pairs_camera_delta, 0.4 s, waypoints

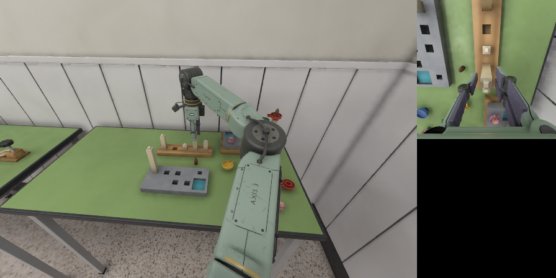R -62 -23 738, 0 81 59, 6 -59 81, 36. Base. Camera 530, 0 -81 -59

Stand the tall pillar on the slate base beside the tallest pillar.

position x=+0 y=+0 z=+0 grip=-26 | base forward=+0 left=+0 turn_left=+0.0
